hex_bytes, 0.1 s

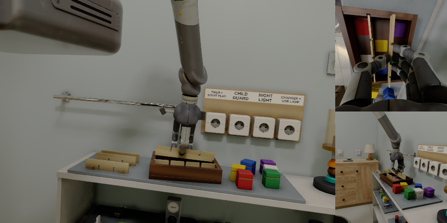R 71 226 973, -5 99 15, 0 -15 99, 0, tips 0 -13 175, 30 10 178, 0 9 178, -30 9 178. Camera 323, 1 9 100, 100 -7 0

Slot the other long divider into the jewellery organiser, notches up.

8007FD80C80C7EA80AFFF800800800800800800800800800800800800
